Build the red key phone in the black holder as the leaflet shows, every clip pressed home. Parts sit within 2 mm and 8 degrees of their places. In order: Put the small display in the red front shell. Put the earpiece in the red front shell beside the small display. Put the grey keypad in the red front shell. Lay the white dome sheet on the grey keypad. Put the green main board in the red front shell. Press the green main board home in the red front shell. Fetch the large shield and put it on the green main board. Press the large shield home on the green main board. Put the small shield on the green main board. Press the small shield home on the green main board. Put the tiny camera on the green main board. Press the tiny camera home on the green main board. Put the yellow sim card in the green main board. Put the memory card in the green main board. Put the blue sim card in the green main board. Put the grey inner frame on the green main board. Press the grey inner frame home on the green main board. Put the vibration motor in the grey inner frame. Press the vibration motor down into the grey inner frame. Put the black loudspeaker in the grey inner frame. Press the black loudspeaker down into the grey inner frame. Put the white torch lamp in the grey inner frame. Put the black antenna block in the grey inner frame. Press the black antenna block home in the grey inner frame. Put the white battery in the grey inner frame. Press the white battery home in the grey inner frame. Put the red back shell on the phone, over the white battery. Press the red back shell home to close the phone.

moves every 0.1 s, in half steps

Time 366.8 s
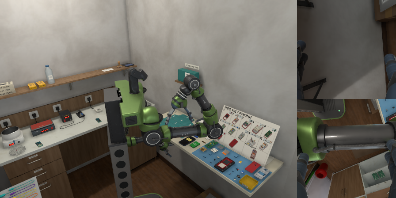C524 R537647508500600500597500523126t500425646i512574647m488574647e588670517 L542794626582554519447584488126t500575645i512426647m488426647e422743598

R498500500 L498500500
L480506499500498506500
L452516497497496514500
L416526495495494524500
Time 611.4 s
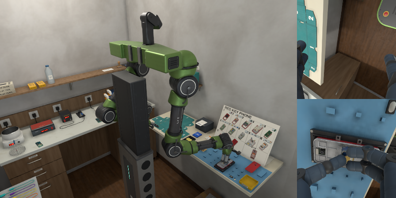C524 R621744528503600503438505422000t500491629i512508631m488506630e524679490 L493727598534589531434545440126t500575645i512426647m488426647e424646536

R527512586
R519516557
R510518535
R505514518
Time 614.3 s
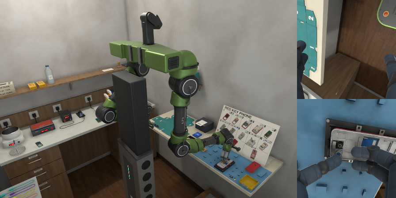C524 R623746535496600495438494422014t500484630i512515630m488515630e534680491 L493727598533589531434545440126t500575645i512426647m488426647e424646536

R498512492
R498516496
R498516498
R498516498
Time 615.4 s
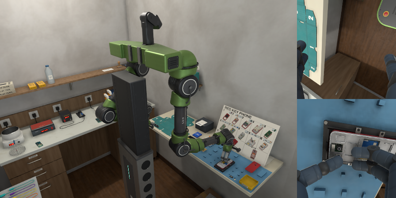C524 R623747535495600494438492422012t500486627i512515630m488515631e536680492 L493727598534589531434545440126t500575645i512426647m488426647e424646536

R498506498
R498502498t500494505
R498498498t500493505
R498494498t500493505
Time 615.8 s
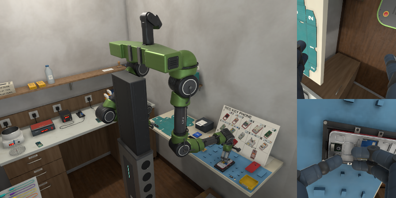C524 R623747534495600494438492422013t500485629i512515630m488515631e536680492 L493727598534589531434545440126t500575645i512426647m488426647e424646536

R500494498
R500494500t500497503i500499500m500499500
R499494490500502500500t500501500
R497494476502504498500
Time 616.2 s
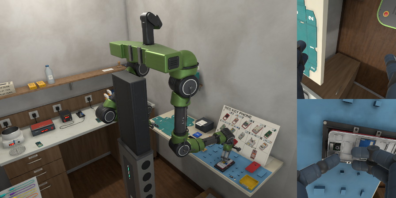C524 R623746534495600493438492422016t500481632i512515630m488514631e536680492 L493727598533589531434545440126t500575645i512426647m488426647e424646536

R495494450504508496500t500503498i500499500
R492496425506512494500t500502498
R490498401508516492500t500502498
R489500385509520490500
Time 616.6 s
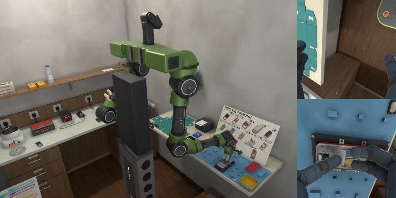C524 R622745525496600497434495425013t500484630i512514630m488514630e530679491 L493727598533589531434545440126t500575645i512426647m488426647e424646536

R489504381509520488500
R488506387509518488500
R489510407506516492500
R492510427504512494500
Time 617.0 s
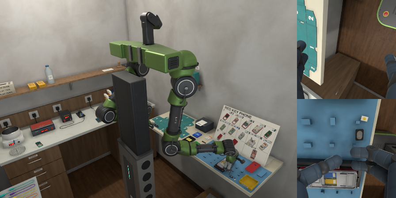C524 R621746508502600502427503432012t500485629i512514630m488514630e522678493 L493727598534589531434545440126t500575645i512426647m488426647e424646536

R495512450502508496500
R498512466502506496500
R499510480
R499506490
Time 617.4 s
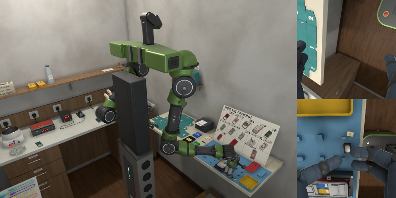C524 R620748501504600504424505435012t500485629i512514630m488514630e520678495 L493727598533589531434545440126t500575645i512426647m488426647e424646536

hold
hold
hold
R500510500
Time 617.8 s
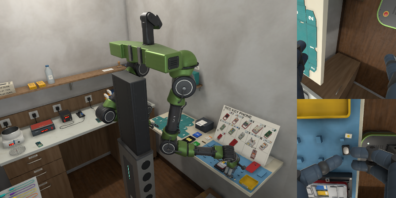C524 R620748501504600504424506435012t500485629i512514630m488514630e520678496 L493727598534589531434545440126t500575645i512426647m488426647e424646536

R500520500498498500500
R500524500
R500522500
R502516500500498500500
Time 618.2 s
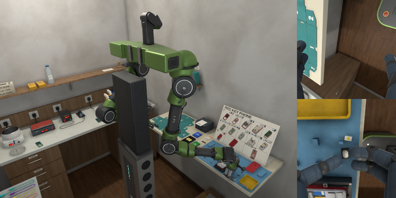C524 R620751500504600503424505435012t500485629i512514630m488514630e521678495 L493727598533589531434545440126t500575645i512426647m488426647e424646536

R500512502
hold
hold
R500500500
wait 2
R500504500
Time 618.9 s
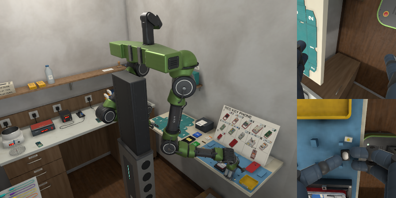C524 R620752501504600503425505434012t500485629i512514630m488514630e521678495 L493727598533589531434545440126t500575645i512426647m488426647e424646536

R500506500
hold
R500504500
hold
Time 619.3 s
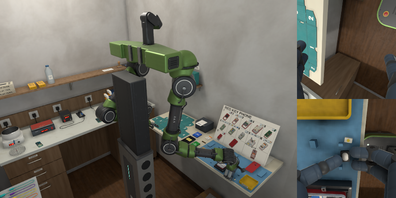C524 R620753500504600503425505434012t500485629i512514630m488514630e522678495 L493727598533589531434545440126t500575645i512426647m488426647e424646536

Rt500504500i500496500m500496500
Rt500505500i500495500m500495500
Rt500505500m500495500
Rt500501500i500498500m500495500
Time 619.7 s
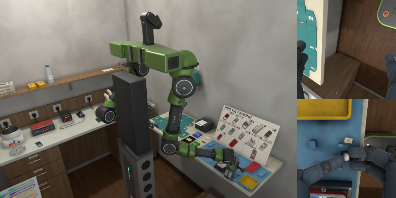C524 R620753500504600503425505434005t500489629i512511631m488511631e522678495 L493727598534589531434545440126t500575645i512426647m488426647e424646536

Rt500500499m500499499
Rt500502498i500498498m500498498
Ri500499499m500499498
Rt500503499i500498499m500498499
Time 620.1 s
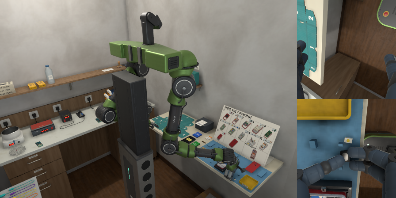C524 R620753500504600503425505434005t500489629i512511630m488510631e522678495 L493727598534589531434545440126t500575645i512426647m488426647e424646536

hold
R500498500
R500494500
R500490500
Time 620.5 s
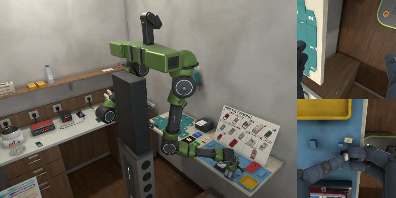C524 R620753500504600503425505434005t500489629i512511631m488511631e522678495 L493727598534589531434545440126t500575645i512426647m488426647e424646536

R500486500
R500488500
hold
hold
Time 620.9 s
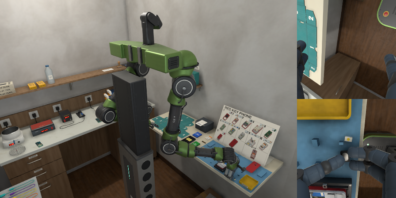C524 R620751500504600503425505434005t500489629i512511631m488511631e521678496 L493727598533589531434545440126t500575645i512426647m488426647e424646536

R500498502
hold
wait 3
R501486514
R504474530500502502500
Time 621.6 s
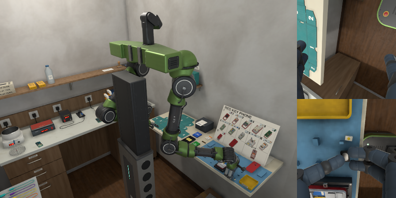C524 R620751501504600503425505434005t500489629i512511631m488511631e521678495 L493727598533589531434545440126t500575645i512426647m488426647e424646536

R508466565500504502500
R511466595500506502500
R515472621500508502500
R516480631500508500500
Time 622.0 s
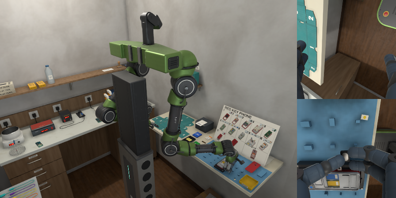C524 R621747510503600503424504436005t500489629i512511631m488511631e522678492 L493727598533589531434545440126t500575645i512426647m488426647e424646536

R515490619500508500500
R510500599
R506508568502506500500
R503510544
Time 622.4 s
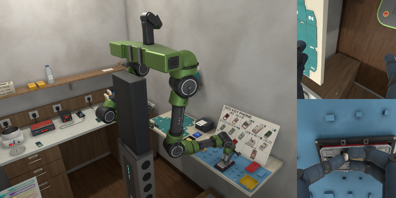C524 R624745529503600502421503439005t500489629i512511631m488510631e527679489 L493727598533589531434545440126t500575645i512426647m488426647e424646536

R501510524
hold
R500502504500500500500
hold
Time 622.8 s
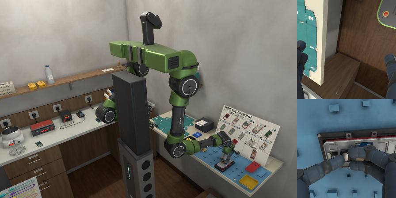C524 R624747532503600503420504440005t500489629i512511631m488510631e529679489 L493727598533589531434545440126t500575645i512426647m488426647e424646536

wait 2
R500504500
R500506500500502500500
hold
R500504502t500502499i500499499m500498499
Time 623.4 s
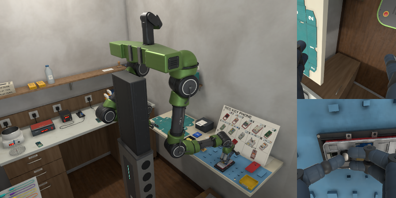C524 R624747532503600502420504440005t500489629i512511631m488510631e529679489 L493727598533589531434545440126t500575645i512426647m488426647e424646536

Rt500501500i500499500m500499500
Rt500499500i500501500m500501500
R500500500t500498500i500503500m500503500
Rt500497500i500504500m500504500
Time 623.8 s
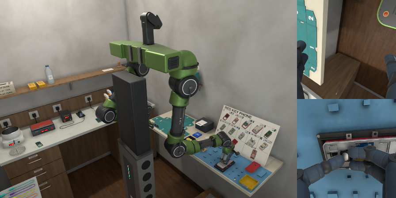C524 R624747532503600502420504440005t500488629i512511631m488511631e529679489 L493727598533589531434545440126t500575645i512426647m488426647e424646536

Rt500497500i500503500m500503500
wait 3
R500500500
hold
hold
R500496500
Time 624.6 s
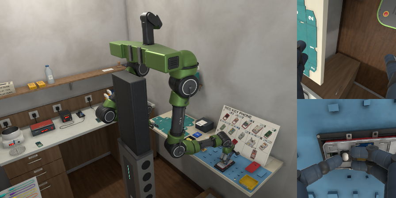C524 R624747532503600502420504440011t500485629i512514630m488514631e529679489 L493727598533589531434545440126t500575645i512426647m488426647e424646536

R500492500498500502500t500499500i500501500m500501500
R494486496494500508500m500502500
R490484491489500513500
R487490489487500515500m500501500
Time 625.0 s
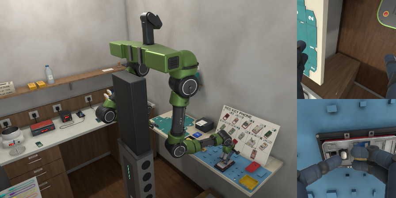C524 R623746531499600499420499440013t500484629i512515630m488515631e530679489 L493727598533589531434545440126t500575645i512426647m488426647e424646536

R486498491489500515500
R490508493491500512500
R494514498
R498516498
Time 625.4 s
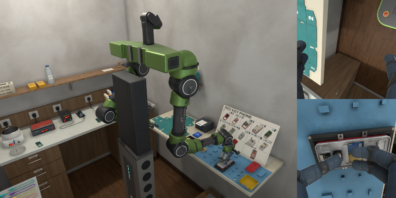C524 R621747530493600495420491441013t500485629i512515631m488515631e532680490 L493727598533589531434545440126t500575645i512426647m488426647e424646536

R500516500
Rt500499501
R498512498t500498502
Rt500497503
Rt500496503
Rt500496504
Rt500495504
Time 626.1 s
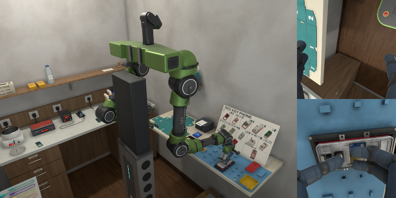C524 R622747530494600495420492441011t500486627i512515631m488515631e532680490 L493727598534589531434545440126t500575645i512426647m488426647e424646536

hold
R496506498t500494505
R496500498
R496496498t500493505
R498494498t500493505
R500494500
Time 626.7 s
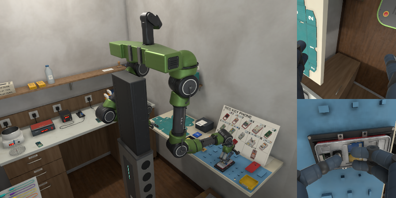C524 R621746530493600495420491441014t500483630i512515631m488515631e532680490 L493727598534589531434545440126t500575645i512426647m488426647e424646536

R500494500
R506492504
R510488509t500498500
R512488509t500500499
